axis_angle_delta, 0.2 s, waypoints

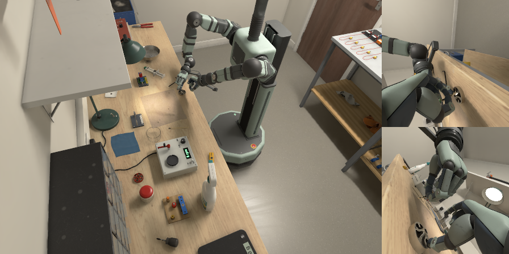R 515 22 48, 52 48 -70, 38 61 70, 40, tips 13 4 105, 13 76 106, 5 37 63, -8 34 56. L 460 53 54, 61 -5 -79, 7 100 -1, 0, tips 15 -32 90, 16 -44 92, 5 -37 55, -9 -35 48. Base. Camera 832 1123 1115, -21 -58 -79, -95 32 2

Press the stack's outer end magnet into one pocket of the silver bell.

right position: 0.0 0.0 -0.1; rotation: 0.99 -0.01 -0.13 0.1; gripper: 4.3; thumb: 0.1 -0.4 -0.1; index: -0.1 0.0 -0.1; middle: 0.0 0.0 0.1; ring: 0.0 0.0 0.0
left position: -0.2 -1.4 -0.4; rotation: -0.10 -0.55 -0.83 11.7; gripper: 0.0; thumb: 0.0 -0.4 -0.2; index: 0.1 0.4 -0.2; middle: 0.0 0.0 0.0; ring: 0.0 0.0 0.0
